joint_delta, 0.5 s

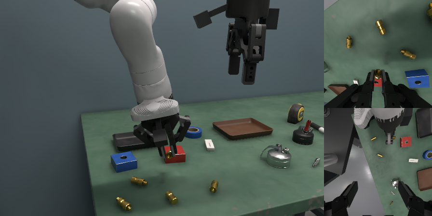R joints 1 12 -25 81 4 88 84, 422 -184 272, 1 1 -100, 93 36 1, 85. L joints 28 28 -33 101 40 46 78, 429 -33 86, 33 -10 -94, -31 93 -21, 15. Camera -134 -209 367, 90 30 -30, 32 -95 0

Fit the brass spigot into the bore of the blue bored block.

R501501500499501501499500 L262492390499277479640485
